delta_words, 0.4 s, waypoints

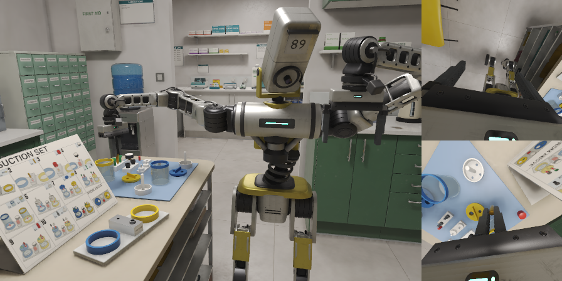R -388 354 1182, 7 100 -6, -67 0 -74, 11. L 344 187 723, 0 100 0, -98 0 22, 110. Base. Camera 520, 0 25 97, 100 1 0

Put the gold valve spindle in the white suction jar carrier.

R right 50 up 3 near 146 tipaway 0 close 11 L right 0 tipaway 0 B500500500
